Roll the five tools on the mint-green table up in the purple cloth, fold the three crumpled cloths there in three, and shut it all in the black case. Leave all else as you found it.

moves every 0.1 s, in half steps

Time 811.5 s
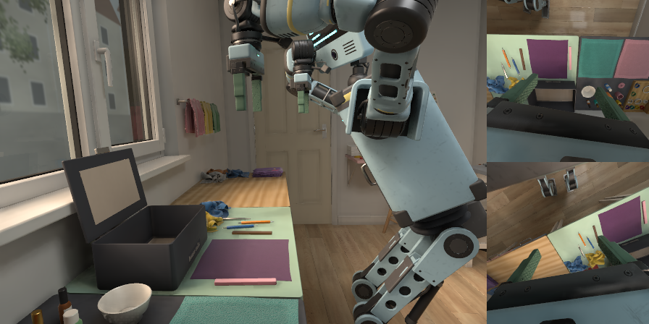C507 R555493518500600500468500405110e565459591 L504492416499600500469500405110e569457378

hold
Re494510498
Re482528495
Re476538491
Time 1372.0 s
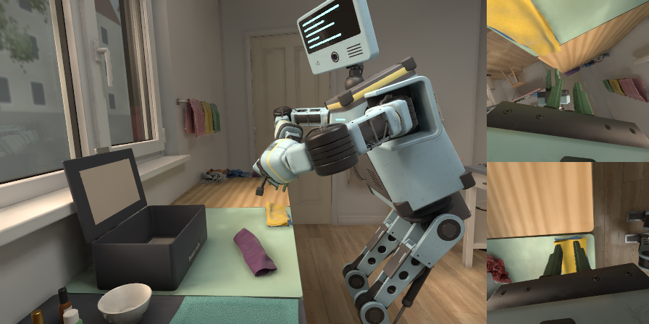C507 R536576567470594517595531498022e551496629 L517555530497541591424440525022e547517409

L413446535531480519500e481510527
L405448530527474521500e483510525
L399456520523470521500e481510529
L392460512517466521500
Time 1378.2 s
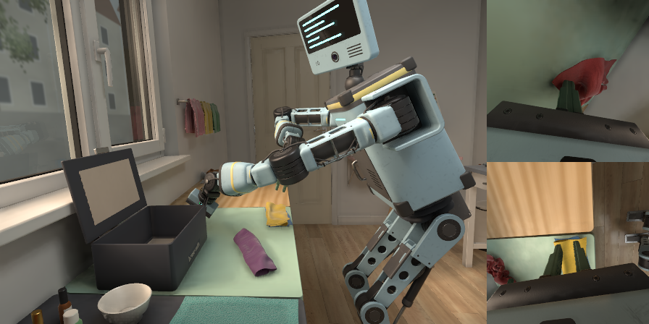C507 R536576567470594517595531498022e551496629 L441594526443576531422438509000e532532463

L549504516500500490500
L551504522500500490500
L553504528498500490500
L555502534498502490500
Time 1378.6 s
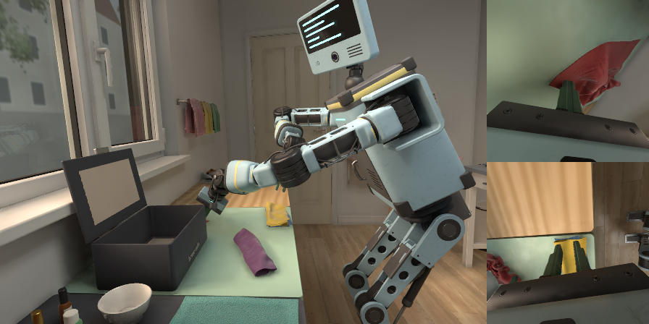C507 R536576567470594517595531498022e551496629 L453594531449580530418444510000e533533459

L555502538500500488500
L554502540500500488500
L554500542500500490500
L554498542498500490500
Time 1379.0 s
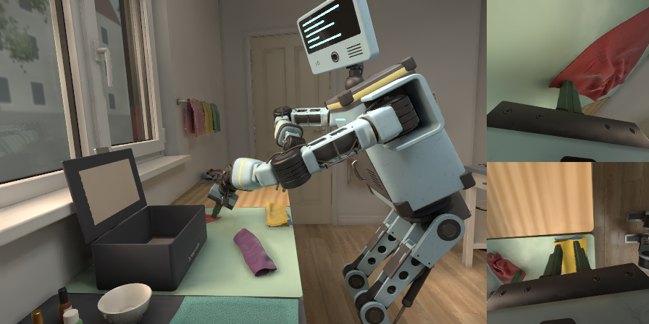C507 R536576567470594517595531498022e551496629 L465594539455584530414450510000e533534460

L550498540498500490500
L548500540500500490500
L547502538500500490500
L545502536500502492500
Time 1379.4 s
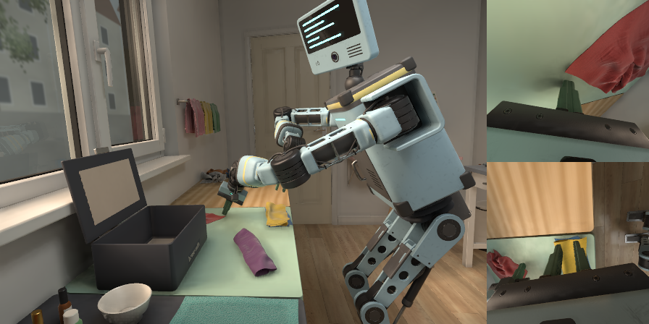C507 R536576567470594517595531498022e551496629 L475594548461587529411457511000e534535464

L539504535498502492500
L537506533498500494500
L531504529500500494500
L527504523500500494500
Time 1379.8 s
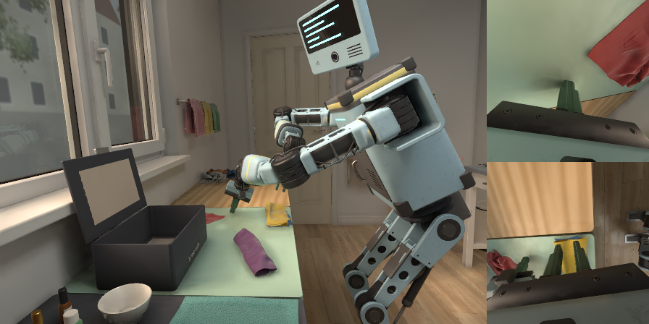C507 R536576567470594517595531498022e551496629 L482594554465589528409461511000e534536469

L523504521
L521502519500500496500
L515502515
L508500510
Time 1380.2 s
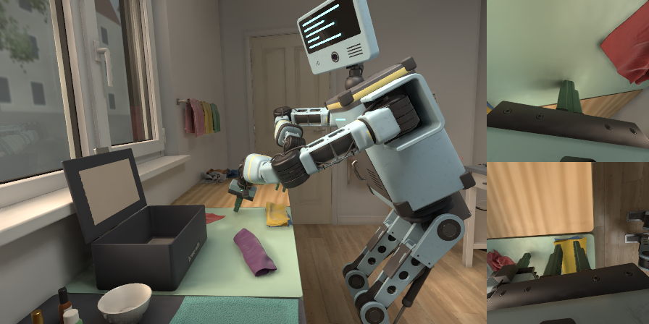C507 R536576567470594517595531498022e551496629 L486594557467590528408463511000e535536471

hold
hold
hold
R490492500498502498500 L504490488500500498510
